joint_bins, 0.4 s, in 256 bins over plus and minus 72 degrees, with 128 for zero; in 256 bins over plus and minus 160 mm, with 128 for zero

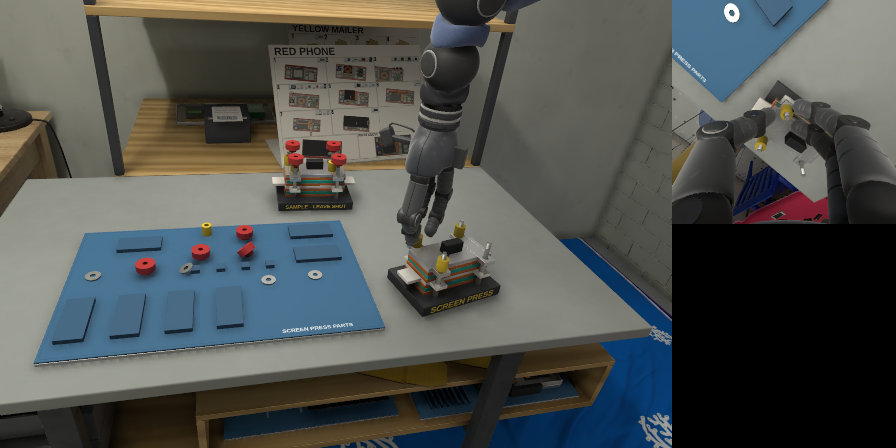R joints 120 44 -126 127 -66 8 -124, 612 -240 113, 0 0 -100, 38 -92 0, 20, tips 0 -22 177, 15 21 178, -15 21 178. Torso joints 635. Base. Camera 170 295 522, 66 -54 -52, -60 -80 7

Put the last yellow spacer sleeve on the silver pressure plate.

131 119 133 117 127 138 131 35 128 128 128 128 127 128 128 128 128 128 128 128 128
